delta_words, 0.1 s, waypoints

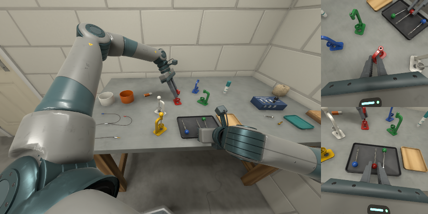R 200 413 331, 0 71 71, 100 0 1, 20. L 107 388 615, 45 87 -23, -45 0 -89, 14. Camera 1286, 0 63 78, 100 0 0

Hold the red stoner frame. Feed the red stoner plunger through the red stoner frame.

R left 1 up 35 away 3 tipnear 4 cw 5 tipleft 5 close 20 L right 2 up 21 near 6 tipaway 0 close 14
